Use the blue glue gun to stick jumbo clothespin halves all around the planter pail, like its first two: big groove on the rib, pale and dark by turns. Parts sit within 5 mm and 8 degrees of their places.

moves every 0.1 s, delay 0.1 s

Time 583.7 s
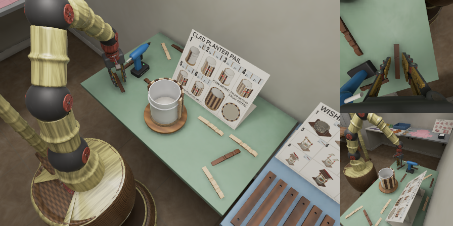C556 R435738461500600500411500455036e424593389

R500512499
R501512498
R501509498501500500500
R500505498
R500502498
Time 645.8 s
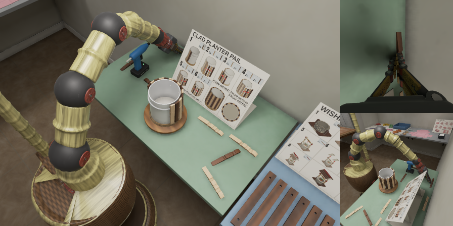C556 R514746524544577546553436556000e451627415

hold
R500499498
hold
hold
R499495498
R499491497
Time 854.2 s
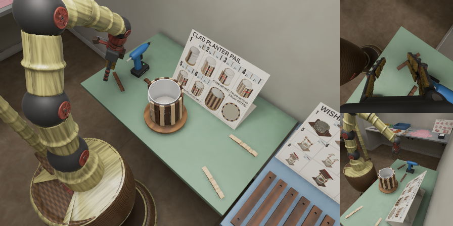C556 R427713454461592501501500600075e429584375

R501497512494448514500
R502499513492448512500
R502499512490447510500
R502498513488447507500
R503499513487447505500
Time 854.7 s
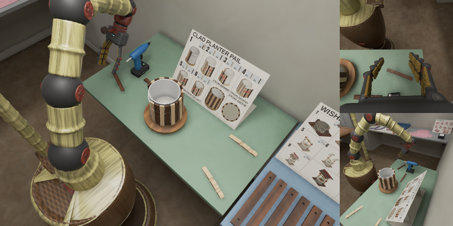C556 R427711461464579451419500559080e432602406

R503499514486448502500
R504499514486448499500
R504498515486447497500
R505498517487449495500
R506500520489452493500
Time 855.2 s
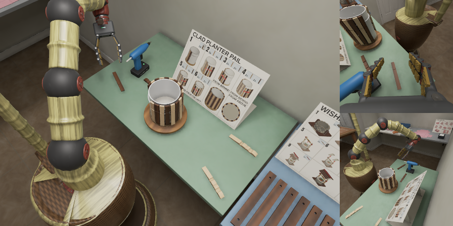C556 R429710468517565426402500478080e414620425

R512504529492462494500
R518509540496475495500
R524513549498487497500
R526516552
R523514544
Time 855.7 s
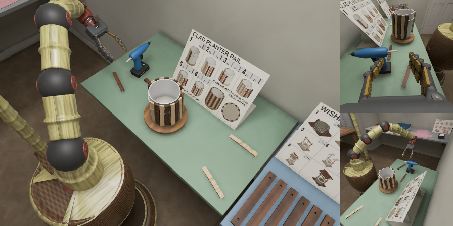C556 R436714486566550445436499423080e403631431

R517510529
R508504514
R503500504
hold
hold
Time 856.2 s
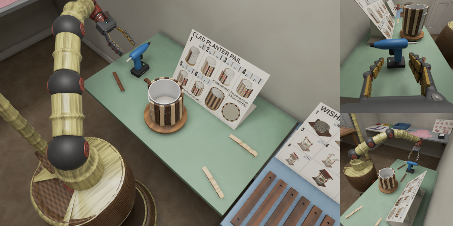C556 R443719501567550445437499422080e406646440

R501500498501499500500
R504502496
R508504493500499500500
R514508488500498500500
R520512484
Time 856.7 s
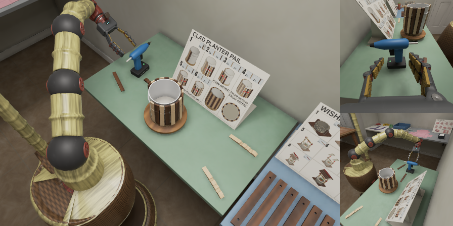C556 R445720500568550446438500422080e407645439

R523514481500498500500
R524515480
R522514482
R518511486
R511507490
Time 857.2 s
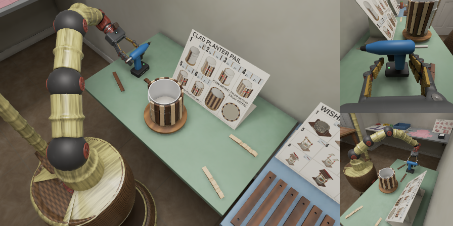C556 R455727492569550448440500420080e412639436

R506503493
R503500496
hold
hold
R500498499501500500482
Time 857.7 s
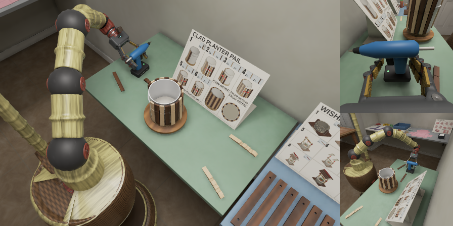C556 R460731489569550448440500420080e414638436

hold
R500498498500500500500
hold
hold
hold
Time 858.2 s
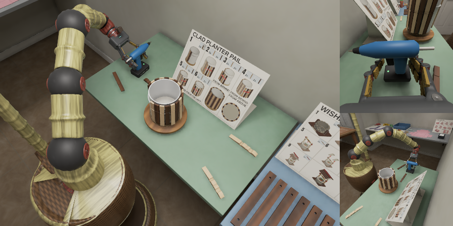C556 R460731489569550448440500420074e414638436

hold
hold
R500498499500500500491
hold
hold
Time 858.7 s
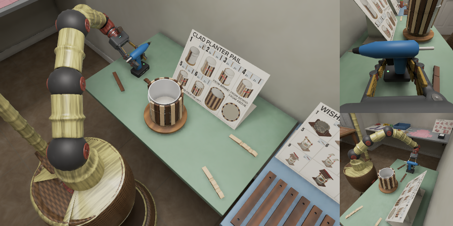C556 R460731489569550448440500420056e414638436

R500498498
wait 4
R500497497
hold
hold
hold
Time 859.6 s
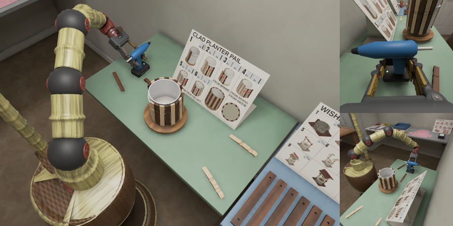C556 R460731488569550448440500420053e414638436

R500494499
R499489497
R498483491500502500500
R496480482500504501500
R493482469499508501500
R490485457498511501500
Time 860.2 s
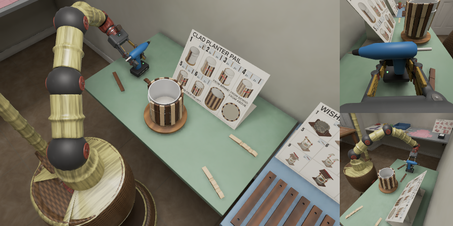C556 R459726485568550446438499422053e414633433

R488489450498513502500
R487489449498514503500
R487490448497515503500
R487490448497515502500
R487490448498515502500
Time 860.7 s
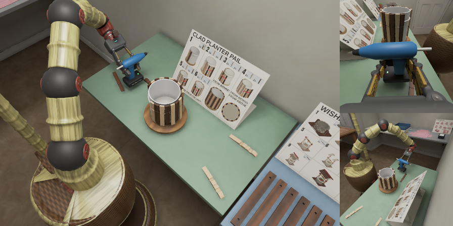C556 R453721461552550431423494437053e417621425

R486490447498514503500
R487489448498514503500
R487490448498515503500
R487490449499515503500
R487490448498515503500
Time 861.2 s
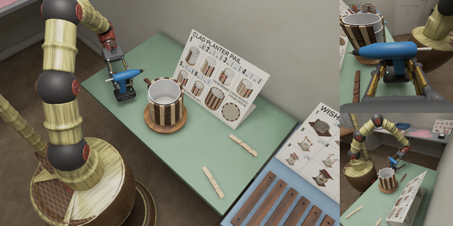C556 R446717434532550419410489458053e421609413

R487490449498514503500
R488491454499513503500
R491492465499510503500
R494494477499507502500
R497497489
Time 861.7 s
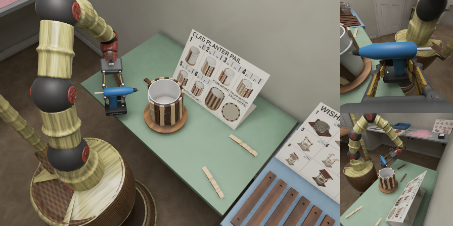C556 R440713410510550414404483479053e425600401

hold
Re501498506
hold
hold
R504498498
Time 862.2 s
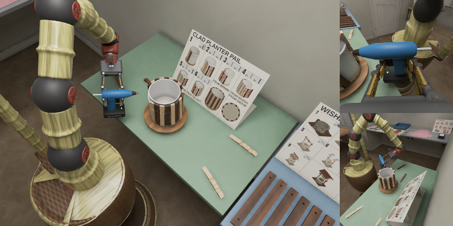C556 R439713408507549413403483482053e425598400

R508499498
R513499498
R515500498
R514499498
R510499498
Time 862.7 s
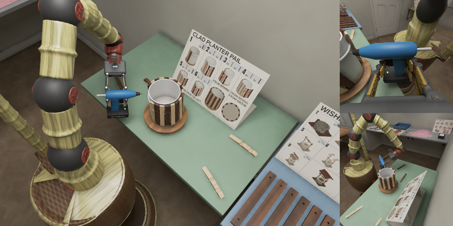C556 R444713407507549413403483482053e428599400

R505498498
hold
hold
R500498499500500500495
hold
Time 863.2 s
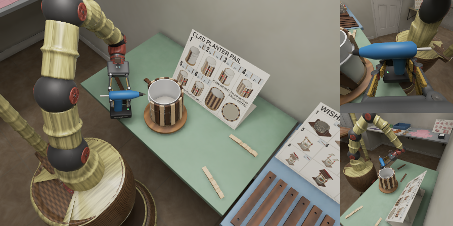C556 R447713407507549413403483482053e429599400

hold
hold
hold
hold
hold
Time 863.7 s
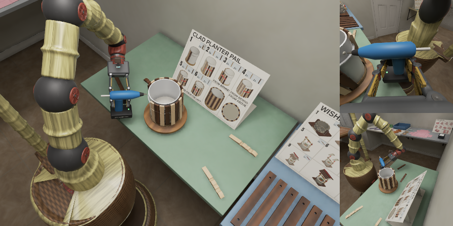C556 R447713407507549413403483482049e429599400

hold
R500500499
R500503499
R500506498
R500508498
R500509499
R500509499
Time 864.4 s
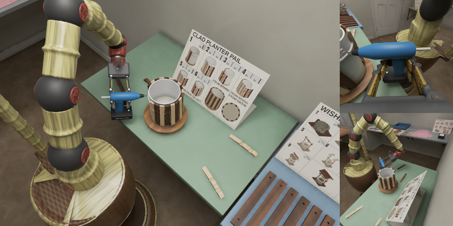C556 R447716407507549413403483482049e429601402

R500508499
R500506499
R500504499501500500504
hold
hold
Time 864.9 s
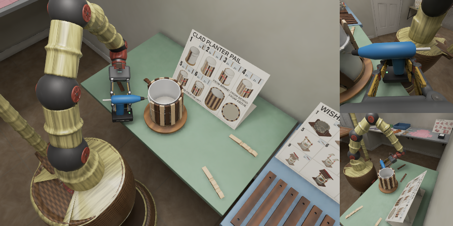C556 R447721407507549413403483482049e430603405

hold
hold
hold
R496495498
R492492498
R489489504500498500500
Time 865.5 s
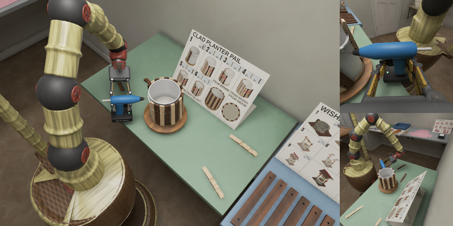C556 R446721407507549413403483482054e430603404

R490489514500496499500
R497494531501491498500
R506500547501488497500
R511503558501485497500
R514505562501484496500
